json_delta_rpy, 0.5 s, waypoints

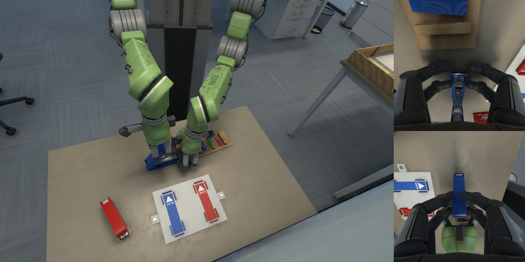R 454 -117 113, -1 2 -100, -97 -24 0, 9, tips 19 -15 143, 18 10 142, -18 20 146, -18 -20 146. L 438 -42 5, 6 -23 -97, 97 24 1, 23, tips 18 20 130, 18 -19 130, -18 -20 131, -18 20 131. Base. Camera 782 -106 669, -56 17 -81, 15 98 11

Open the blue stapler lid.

{"right": {"position": {"x": 12.0, "y": -48.7, "z": 18.2}, "rotation": {"roll": -0.1, "pitch": 0.1, "yaw": 0.0}, "grip": 0.00, "thumb": {"thumb_x": 0.0, "thumb_y": 21.3, "thumb_z": -10.9}, "index": {"index_x": 0.0, "index_y": -27.1, "index_z": -16.0}, "middle": {"middle_x": 0.0, "middle_y": -40.8, "middle_z": -23.4}, "ring": {"ring_x": 0.0, "ring_y": 41.5, "ring_z": -24.7}}, "left": {"position": {"x": -2.2, "y": 0.9, "z": -4.7}, "rotation": {"roll": 0.4, "pitch": 0.3, "yaw": 0.0}, "thumb": {"thumb_x": 0.0, "thumb_y": -0.1, "thumb_z": 0.0}, "index": {"index_x": 0.0, "index_y": -0.3, "index_z": 0.1}, "middle": {"middle_x": 0.0, "middle_y": -2.0, "middle_z": 1.9}, "ring": {"ring_x": 0.0, "ring_y": 1.4, "ring_z": 2.0}}, "base": {"forward": 0.1, "left": 0.1, "turn_left": 0.0}}
